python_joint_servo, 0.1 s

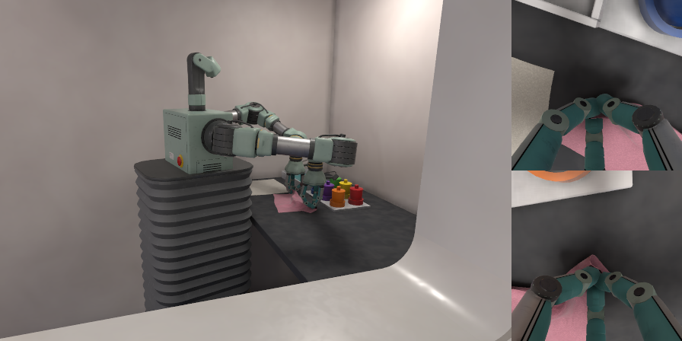R joints 85 43 -96 114 -128 99 3, 447 -192 907, 0 0 -100, -78 -62 0, 1, tips 0 -5 147, -2 6 147, -13 6 143. L joints 98 7 -116 88 -107 83 -1, 500 14 906, 2 9 -100, 57 -82 -6, 0, tips 0 7 148, 0 -2 147, -8 -8 148. Torso joints 389. Base. Camera -479 -1257 1396, 50 83 -24, 86 -52 1
right.servo_j([1.481, 0.747, -1.677, 1.985, -2.233, 1.734, 0.047])
right.gripper.move(0.001)
right.move_thumb(0.000, -0.005, 0.147)
right.move_index(-0.002, 0.006, 0.147)
right.move_middle(-0.013, 0.006, 0.143)
left.servo_j([1.719, 0.126, -2.026, 1.544, -1.864, 1.455, -0.020])
left.gripper.move(0.000)
left.move_thumb(0.000, 0.007, 0.148)
left.move_index(0.000, -0.002, 0.147)
left.move_middle(-0.008, -0.008, 0.148)
torso.move(0.389)
base.move(0.000, 0.000, 0.000)

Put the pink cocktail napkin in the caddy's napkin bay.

right.servo_j([1.479, 0.747, -1.678, 1.977, -2.233, 1.727, 0.037])
right.gripper.move(0.005)
right.move_thumb(0.000, 0.005, 0.141)
right.move_index(-0.013, -0.007, 0.137)
right.move_middle(-0.010, 0.006, 0.141)
left.servo_j([1.715, 0.121, -2.027, 1.533, -1.865, 1.452, -0.025])
left.gripper.move(0.032)
left.move_thumb(0.000, -0.018, 0.132)
left.move_index(-0.026, 0.015, 0.122)
left.move_middle(0.020, 0.012, 0.124)
